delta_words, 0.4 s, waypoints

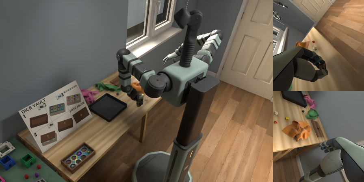R 362 982 1644, -2 100 -1, -100 -2 8, 81, tips 13 -10 103, 18 89 104, 3 90 105, -11 90 102. L 104 1121 1255, 0 100 0, -54 0 -84, 11, tips 13 -27 105, 20 -51 106, 5 -51 105, -8 -35 50. Base. Camera 1194, 5 62 79, 100 -8 0

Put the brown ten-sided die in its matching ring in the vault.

R left 1 L left 52 up 4 near 58 tipnear 2 ccw 25 tipright 3 close 11t500494499i500503499m501503499r500500500 B500500500
